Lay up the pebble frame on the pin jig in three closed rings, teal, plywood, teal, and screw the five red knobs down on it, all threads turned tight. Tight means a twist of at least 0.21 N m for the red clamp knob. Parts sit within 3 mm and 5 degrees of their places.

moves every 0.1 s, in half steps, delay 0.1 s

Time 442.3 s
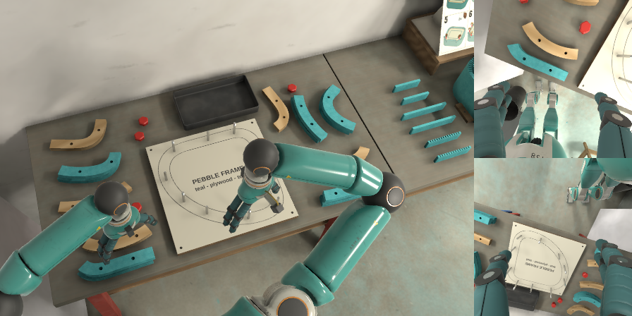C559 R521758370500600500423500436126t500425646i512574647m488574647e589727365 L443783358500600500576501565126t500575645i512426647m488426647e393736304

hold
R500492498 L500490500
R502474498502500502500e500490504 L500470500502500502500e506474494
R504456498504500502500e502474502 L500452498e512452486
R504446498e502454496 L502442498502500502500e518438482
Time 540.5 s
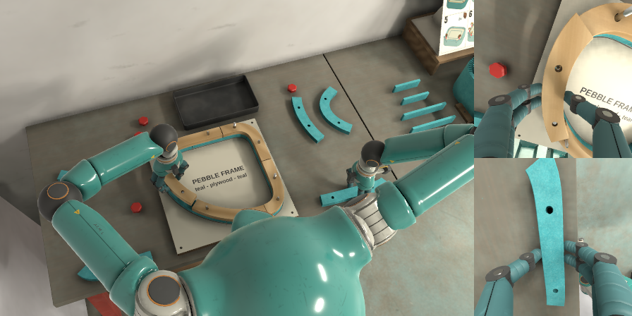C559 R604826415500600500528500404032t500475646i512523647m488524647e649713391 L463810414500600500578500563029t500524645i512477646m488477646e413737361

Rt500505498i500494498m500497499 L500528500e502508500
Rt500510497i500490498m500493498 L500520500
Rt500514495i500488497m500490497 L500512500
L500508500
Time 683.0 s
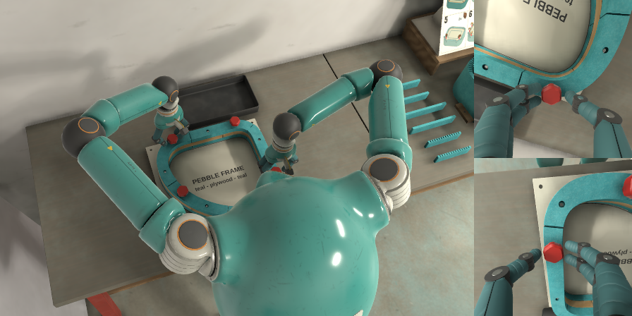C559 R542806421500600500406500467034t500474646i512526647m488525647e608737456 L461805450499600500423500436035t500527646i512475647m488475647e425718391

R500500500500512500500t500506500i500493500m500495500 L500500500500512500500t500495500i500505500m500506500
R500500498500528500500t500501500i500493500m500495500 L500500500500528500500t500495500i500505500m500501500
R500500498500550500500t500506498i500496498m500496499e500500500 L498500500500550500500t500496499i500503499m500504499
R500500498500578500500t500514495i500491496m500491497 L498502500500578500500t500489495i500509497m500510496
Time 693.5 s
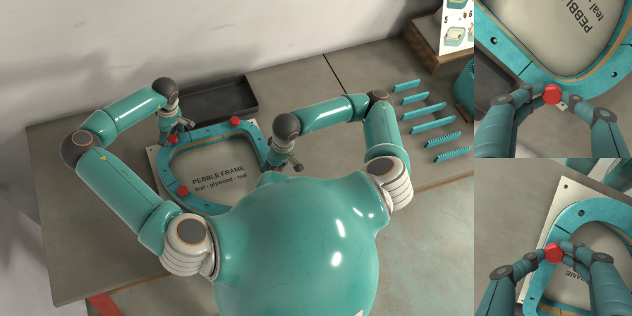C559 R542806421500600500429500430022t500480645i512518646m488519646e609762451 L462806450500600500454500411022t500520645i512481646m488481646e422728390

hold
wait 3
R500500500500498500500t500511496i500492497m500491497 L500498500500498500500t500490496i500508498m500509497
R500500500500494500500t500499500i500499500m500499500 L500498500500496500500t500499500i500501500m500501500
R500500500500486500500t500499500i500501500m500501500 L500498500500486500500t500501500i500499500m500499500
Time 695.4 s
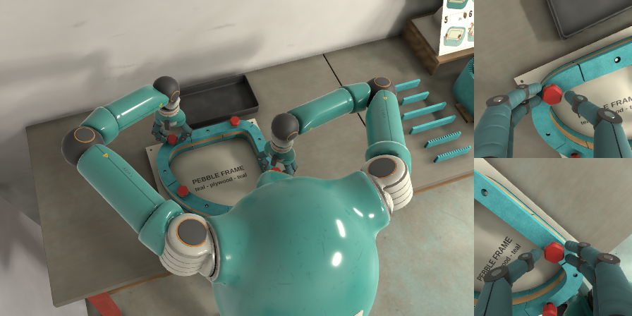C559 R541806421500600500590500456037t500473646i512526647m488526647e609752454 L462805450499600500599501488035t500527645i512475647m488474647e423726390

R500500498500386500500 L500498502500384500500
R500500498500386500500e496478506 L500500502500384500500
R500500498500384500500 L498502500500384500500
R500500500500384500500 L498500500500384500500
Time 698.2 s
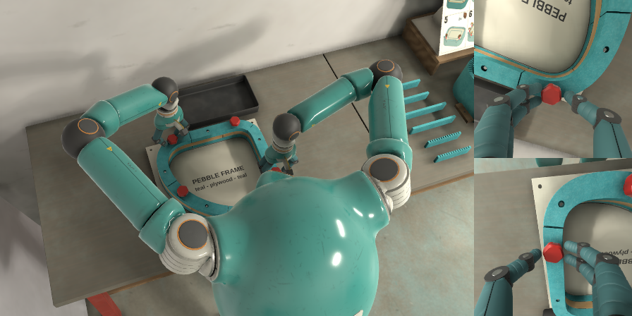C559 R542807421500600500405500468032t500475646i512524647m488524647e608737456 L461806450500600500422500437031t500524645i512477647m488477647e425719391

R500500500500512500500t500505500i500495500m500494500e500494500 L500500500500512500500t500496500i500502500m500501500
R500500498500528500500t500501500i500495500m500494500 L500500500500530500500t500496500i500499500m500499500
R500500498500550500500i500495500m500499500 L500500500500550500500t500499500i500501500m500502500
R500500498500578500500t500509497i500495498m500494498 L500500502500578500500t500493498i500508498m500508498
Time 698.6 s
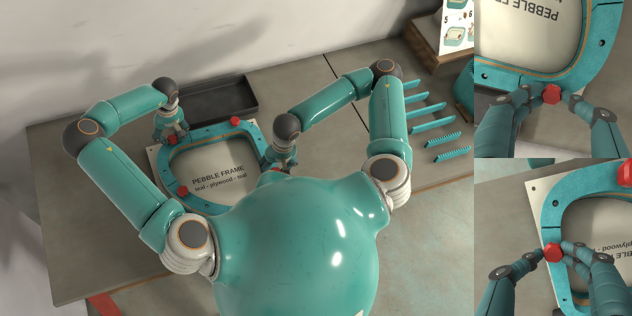C559 R542806421500600500401500484025t500477646i512519647m488520648e608736456 L462805450500600500413500451026t500521646i512478647m488478647e425719391

R500500498500600500500t500518493i500490496m500488495 L500500502500600500500t500485494i500514496m500515496
R500500498500610502500t500524490i500485494m500482493 L500500502500610502500
R500500498500612502500t500522491i500485494 L500500502500614502500t500485494i500511496
R498500498500612502500m500482493e500508500 L500500502500614500500t500483493i500512496m500514495e500504500
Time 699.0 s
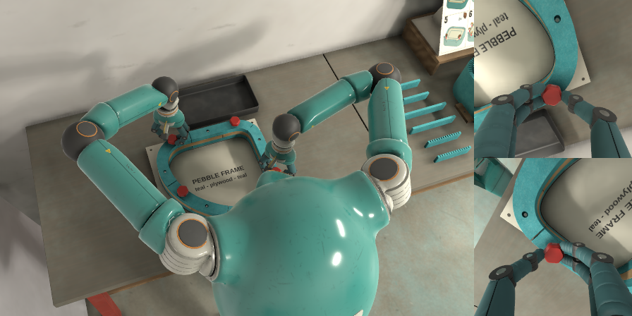C559 R542807420500600500418500557022t500480645i512518646m488519647e608740456 L462806450500600500403500524022t500520645i512480646m488481647e424722391

R498500498500612500500i500484494 L500500502500614500500t500481492i500514495m500515494
R498500500500612500500 L500498502500614500500t500480491i500515495m500516494
R498500500500612500500 L500498502500614500500
R498500500500612502500 L502500500502614500500
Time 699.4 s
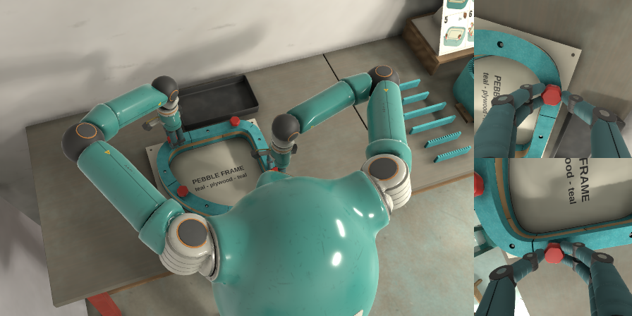C559 R541807420500600500488500599022t500480645i512518646m488519647e608742455 L462806450500600500456500590022t500520645i512481646m488481646e424723391

R498500500500614502500 L502498500502612502500
R498500500500614500500 L502498500500612502500e502500500
R498500500500612500500 L502500500500614500500
R498500500500612502500 L500500500500614500500
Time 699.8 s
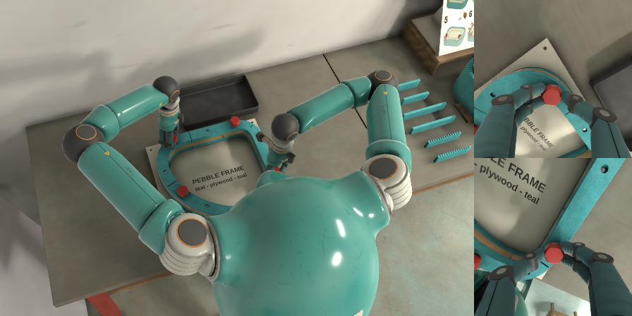C559 R541807421500600500568500574022t500480645i512518646m488519647e608746455 L462806450499600500539500592022t500520645i512481646m488481646e424725391

R500500500500612502500 L500498498500614500500
R500500500500612500500e500512500 L500498498500614500500
R500500500500612500500 L500498498500614500500e498498498
R500500500500612500500 L500498498502614500500
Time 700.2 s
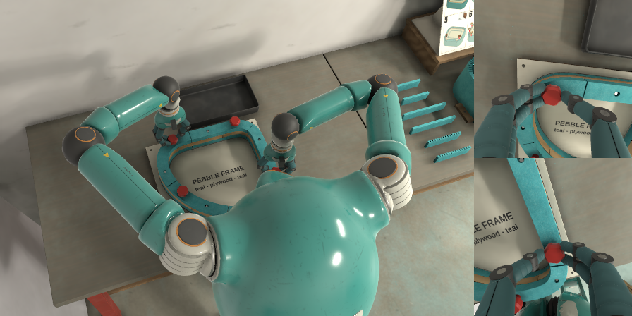C559 R541807421500600500600500497022t500480645i512518646m488519647e609750454 L462806450500600500596501530022t500520645i512481646m488481646e423726391

R500500500502614500500 L500498498500614500500
R500500500502614500500 L498498498500612500500
R502500500500612502500 L498500498500612500500
R502500500500612502500 L498498498500614500500
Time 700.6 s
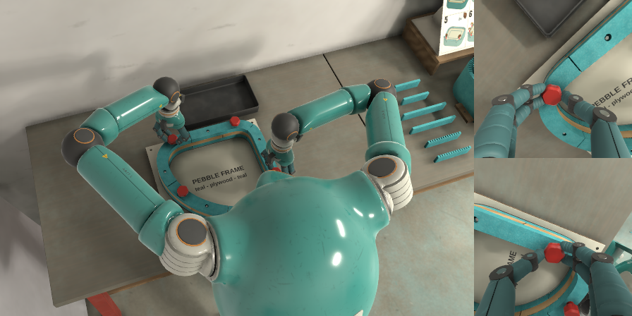C559 R541807421500600500563500423022t500480645i512518646m488519647e609754453 L462806450500600500585501447022t500520645i512481646m488481646e423727390

R502500500500612500500 L498498500500614500500e498498500
R502500500502612500500 L498500500500614500500
R502500500502612500500 L498498500500614500500
R502500498500612500500e500516494 L498498500500614500500
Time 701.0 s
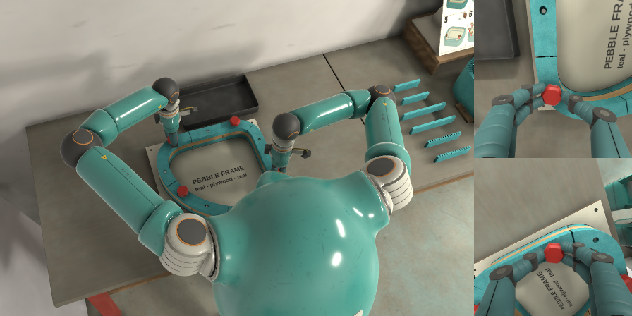C559 R541807421499600500483500401022t500480645i512518646m488519647e610759452 L462806450500600500514500401022t500520645i512481646m488481646e422728390

R502500498500606500500 L498498500500606500500
R502500500500566500500 L498498500500566502500
hold
hold
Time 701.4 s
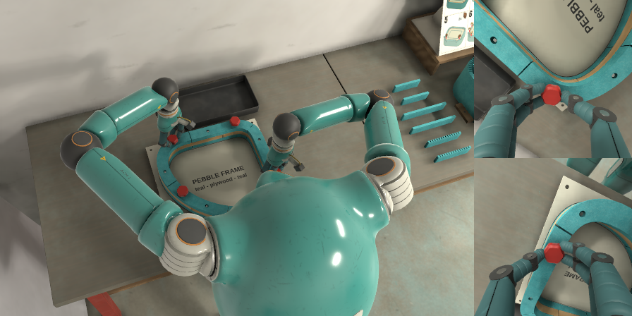C559 R541807421499600500431499428022t500480645i512518646m488519647e610762451 L462806450500600500455500411022t500520645i512481646m488481646e422729389

R500500500
Rt500516494i500488496m500486495 Lt500485494i500511496m500512496
Rt500506499i500496499m500495499 L500498500500498500500t500495498i500504499m500504499
R500500500500496500500t500499500i500501500m500501500 L500498500500494500500t500501500i500499500m500499500
R500500500500486500500t500498500i500502500m500502500 L500500500500486500500t500502500i500498500m500498500
R500502500500470500500t500497500i500503500m500503500 L500500500500472500500t500503500i500497500m500497500
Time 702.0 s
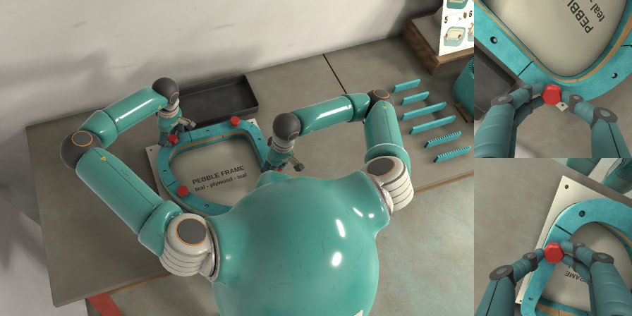C559 R541807421499600500431499428024t500479646i512519647m488520647e610762451 L462806450500600501456500410024t500521645i512480647m488479647e422729389

R500502502500436498500t500496500i500504500m500504500 L500500500500436498500t500504500i500496500m500496500
R500500502500404498500t500495500i500505500m500505500 L502500500500402498500t500504500i500495500m500496500e504492502
R498498500500388500500t500497500 L502500500498388500500i500497500
R498498500500384500500m500502500 L502500500500384500500
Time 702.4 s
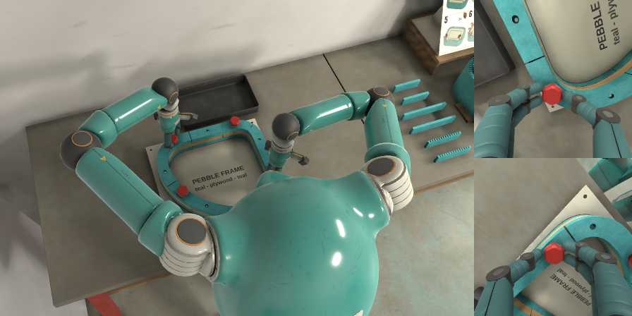C559 R541807421500600500470500405033t500474646i512524647m488525647e610759452 L462806450500600501501501400032t500525645i512476647m488476647e422728389

R498500500500386500500 L502502500500384500500t500501500
R496500500500386500500 L500498500500384498500
R498500500498384500500 L502498502500384498500e502490502
R498498500500386500500 L500500502500384500500
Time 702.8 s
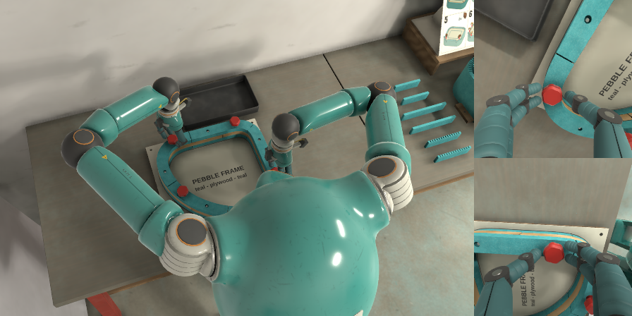C559 R541807421500600500545500411036t500473646i512526647m488526647e609755453 L462806450500600500570500429035t500527645i512474647m488474647e423728390

R498498498500386500500e496474508 L500500502500384500500
R498500498500384498500 L500500502500384500500
R498500498500386498500 L500500502500384500500
R500500498500386500500 L500498502500384500500e504490502
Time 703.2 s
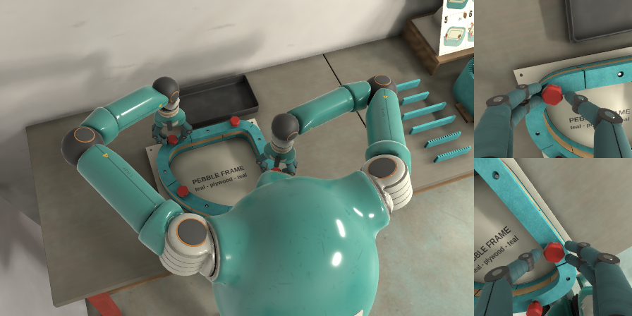C559 R541807421500600500599500488036t500473646i512526647m488526647e608750454 L462806450500600500598500521035t500527645i512474647m488474647e423726390

R502500498498386500500 L500500500500384500500
R502500498500386500500 L498500500500384500500
R500500500500384500500 L498502500500384500500
R500498500500384500500 L498500502500384500500e502490500
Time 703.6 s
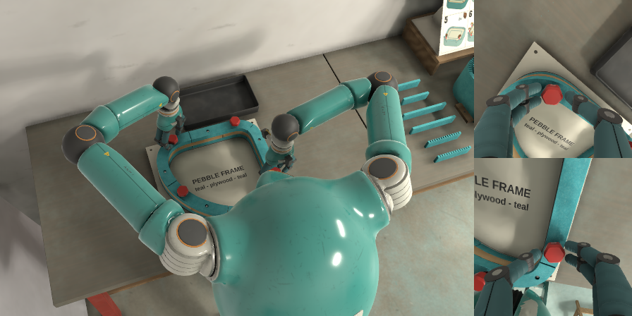C559 R541807420500600500573500568036t500473646i512526647m488526647e608747455 L462806450500600500546500589036t500527645i512474647m488474647e424725391

R502498500500386498500 L498498500500384500500
R502500498500386498500e498478502 L500498500500384500500
R500500498498386500500 L500500498500384498500
R502500500500384500500 L498500498500384500500
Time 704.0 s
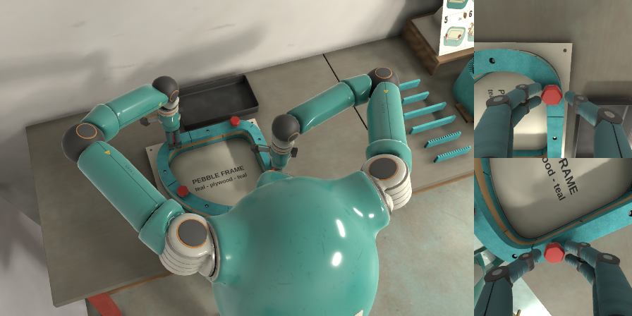C559 R541807420500600500494500600036t500473646i512526647m488526647e608743455 L462806450500600500460500592036t500527645i512474647m488474647e424723391

R502500500500384500500 L498502498500384500500
R502498502500386498500 L500500500500384500500e502488502
R502500502500386498500 L500500498500384500500
R500500502500386500500e498482502 L500500498500384500500
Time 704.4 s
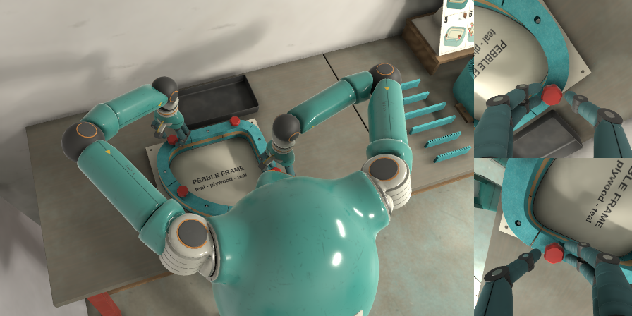C559 R542807420500600500419500559036t500473646i512526647m488526647e608740456 L461806450500600500404500527036t500527645i512474647m488474647e424722391

R500498502500386500500 L500498500500384500500
R500500500500392498500 L500498498500392498500
R500500500500434500500 L500500498500434500500
R500500500500478500500 L500500500500476500500
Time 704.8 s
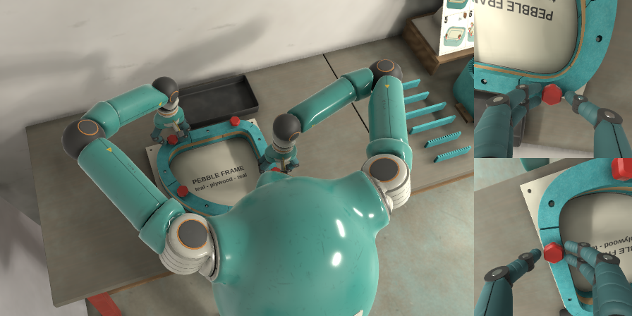C559 R542807421500600500402500478036t500473646i512526647m488526647e608736456 L462806450500600500416500445036t500527645i512474647m488474647e425720391

hold
hold
Rt500505500i500495500m500495500 L498500500500502500500t500496500i500505500m500505500
R500500500500502500500t500506500m500494500 L500500500500504500500
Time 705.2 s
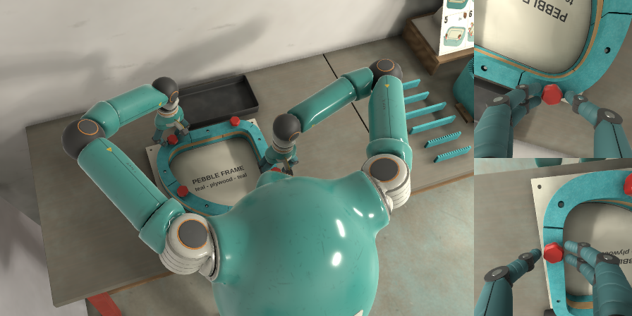C559 R542807421500600500405500469036t500473646i512526647m488526647e608736456 L462806450500600500423500436036t500527645i512474647m488474647e425720391

R500500500500506500500t500506500i500494500m500494500 L500500500500506500500t500496500i500505500m500505500
R500500500500512500500t500506500i500494500m500494500 L500500500500512500500t500496500i500505500m500506500
R500500500500528500500t500500499i500494500m500494500 L500500500500528500500t500496501i500506500m500506500
R500500500500548500500t500505498i500497499m500495498 L498500500500548500500t500498501i500501500m500500499e502498500
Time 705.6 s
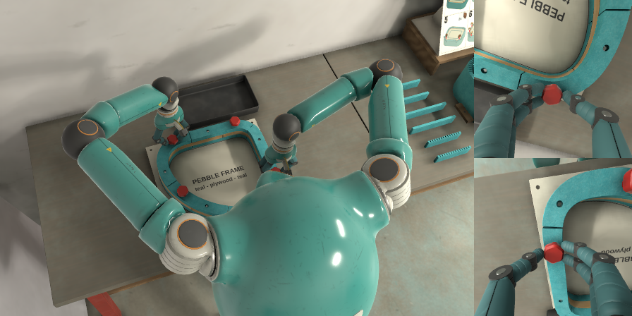C559 R542807421500600500404500473026t500478646i512520647m488521647e608736456 L462806450500600500419500441026t500522645i512479647m488479647e425720391

R500500498500576500500t500515494i500490496m500489495 L498502500500574500500t500492497i500507497m500507497
R500500498500600502500t500524490i500484493m500483493 L498502500500596502500t500483492i500514494m500514494
R498500498500608502500t500526488i500482492m500480492e500510500 L500500500500604502500t500477488i500521491m500521492
R498500498500610500500t500525489i500482493 L500500502500604500500t500478490m500520493
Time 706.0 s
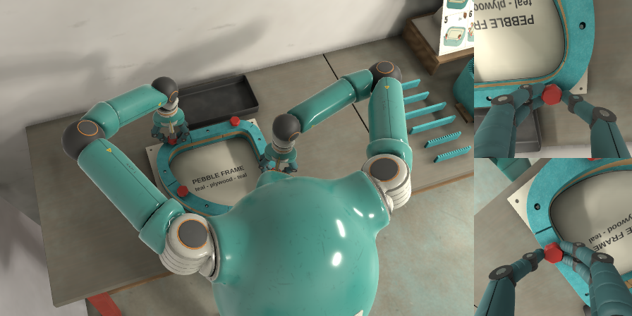C559 R542807421500600500404500528022t500480645i512518646m488519647e608739456 L461806450500600500400500490023t500520645i512480647m488480646e425721391

R498500498500610500500t500524489 L500498502500604500500i500520493
R498500498500612502500 L500498500500606500500t500478490
R498500500500612502500 L500498500500606500500
R498500500500610500500 L500498500500606500500e500500500
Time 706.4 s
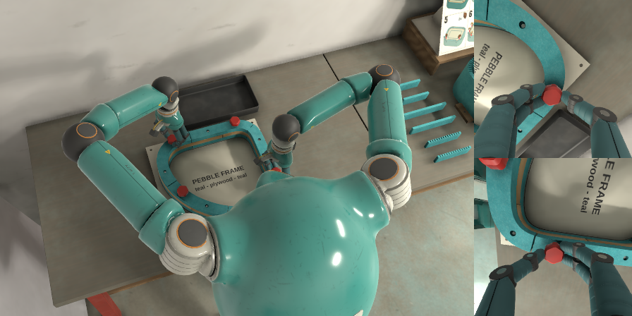C559 R541807420500600500447500585022t500480645i512518646m488519647e608742455 L462806450500600500417500556021t500520645i512481646m488481646e424723391

R498500500500610500500 L500498500502606500500
R498500500500610500500e500510498 L500498500502604500500
R498500500500610500500 L500498500500604502500
R498500500500610502500 L500498500500606502500
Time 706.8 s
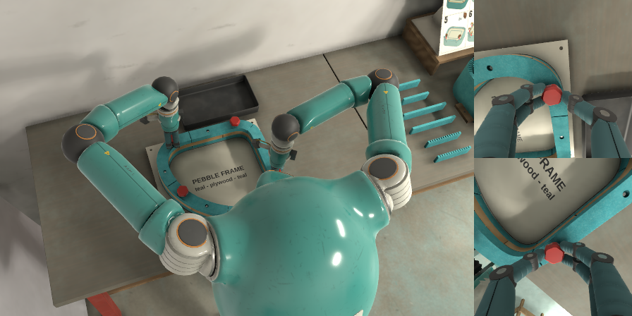C559 R541807421500600500538500592022t500480645i512518646m488519647e608745455 L462806450500600500493500600021t500520645i512481646m488481646e424724391

R500500500500610502500 L500498500502606500500
R500500500500610500500 L500498500502606500500
R500500500500612500500 L500498500500606500500
R500500500500608500500 L500498500500602500500e500498500
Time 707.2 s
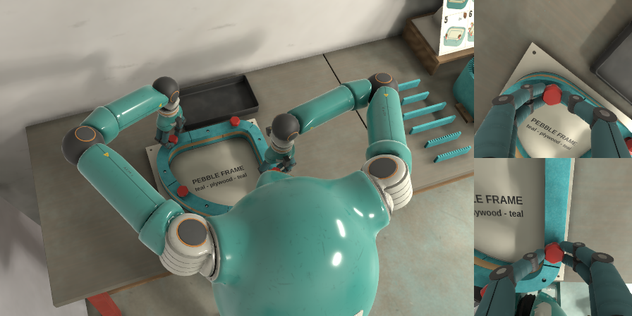C559 R541807421500600500594500533022t500480645i512518646m488520647e609749454 L462806450500600500567500574021t500520645i512481646m488481646e423726391

R500500500500588500500 L500498500502584500500
R500500500500564500500 L500498500502562500500
R500500500500542500500 L500498500500542500500
R500500500500526500500 L500498500500526500500
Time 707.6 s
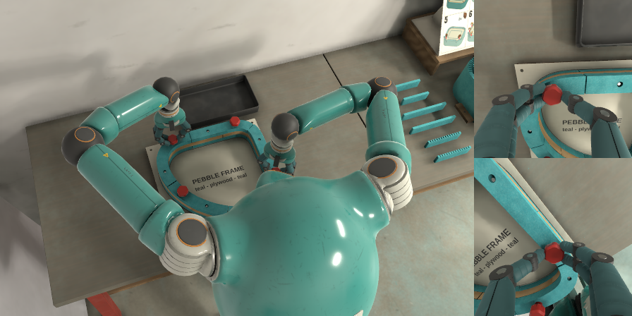C559 R541807421500600500595500468022t500480645i512518646m488520647e609752454 L462806450500600500598500520021t500520645i512481646m488482646e423726390

hold
hold
L500498500500532500500
L500498500500560500500
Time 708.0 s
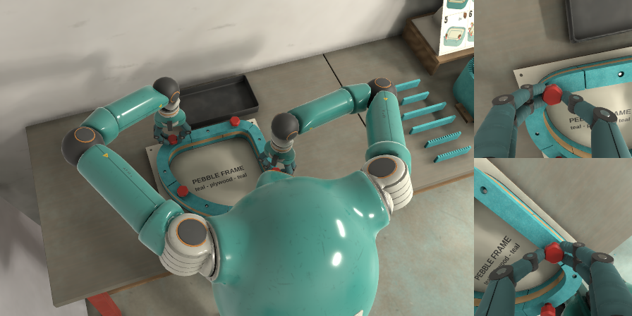C559 R541807421500600500591500459022t500480645i512518646m488520647e609753453 L462806450500600500600500510021t500520645i512481647m488482646e423727390

L500498500500550500500
L500498500500526500500
L500498500500512500500
hold
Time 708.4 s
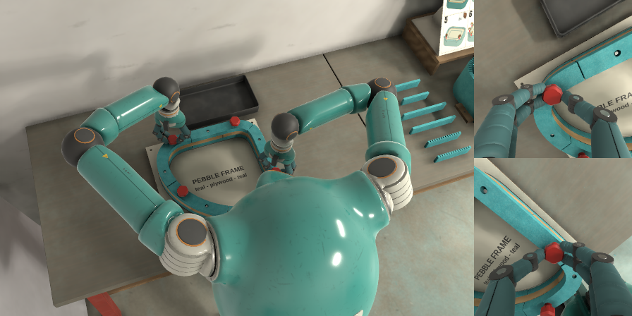C559 R541807421500600500591500459022t500480645i512518646m488520647e609753453 L462806450499600500598501478021t500520645i512481647m488482646e423727390

hold
Rt500518493i500486495m500485495 Lt500482493i500515495m500514496
Rt500506498i500495498m500495498 Lt500494498i500505499m500505499
Rt500499500i500501500m500501500 Lt500501500i500499500m500499500
Rt500498500i500502500m500502500 Lt500502500i500498500m500498500
Rt500497500i500503500m500503500 Lt500503500i500497500m500497500
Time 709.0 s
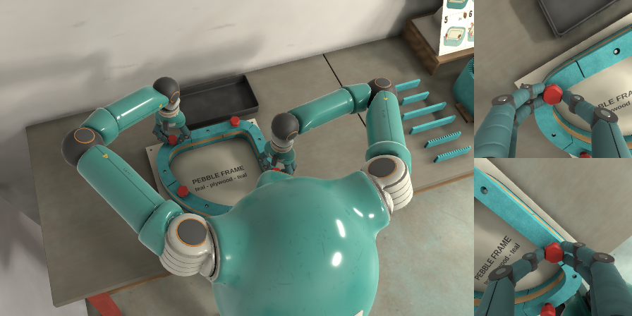C559 R541807421500600500591500459025t500478645i512520647m488521647e609753453 L462806450499600500597501476025t500522645i512479647m488481647e423727390

Rt500496500i500504500m500504500 Lt500503500i500496500m500496500
Rt500488500i500514500m500511500 Lt500512500i500488500m500486500
Rt500487500i500515500m500513500 Lt500513500i500487499m500484499
Ri500511500m500510500 L500502500t500510500m500488499
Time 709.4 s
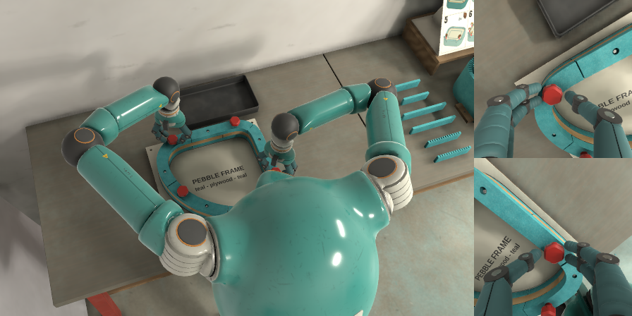C559 R541807421500600500591500458041t500470645i512528647m488529647e609753453 L462806450500600500597500476041t500530645i512472647m488472647e423727390

Lm500495500
Li500498500m500499500
hold
R500496500 L500496500
R500478500e496478506 L500478500
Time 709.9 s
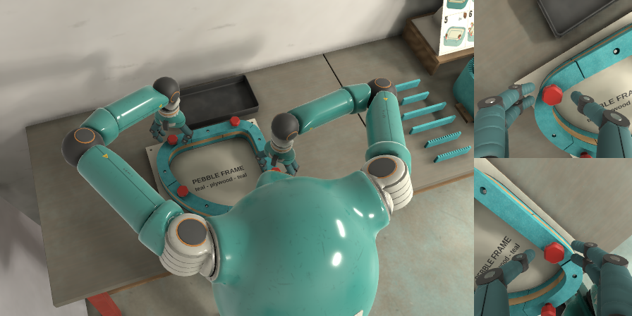C559 R541807421500600500591500458055t500463645i512536647m488536647e609753453 L462806450500600500597500476055t500537645i512464646m488464647e423727390

R502456502 L498454498
R516438512 L488436484
R531432525 L479430467
R549444539 L465444447e466460443
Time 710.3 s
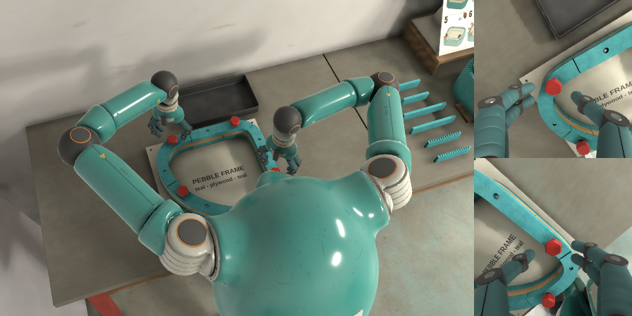C559 R542798422500600500591500458056t500463645i512536647m488536647e610746455 L461797449500600500597500476055t500537645i512464646m488464646e421723388

R563462554 L454462433e460468429
R570476560 L450474425e458478419
R572482560 L448482423e460484415
R572486560 L446488421e466486413
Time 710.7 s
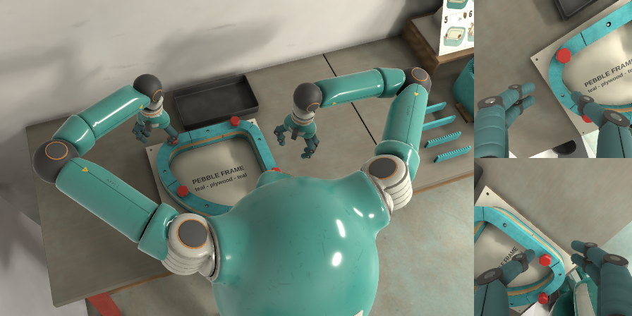C559 R555789434500600500591500458056t500463645i512536647m488536647e629737449 L452788435500600501597501476055t500537645i512464646m488464646e413716373

R572488560 L446488422
R570488560 L450486427
R565490554 L454490431
R549492541 L463492447
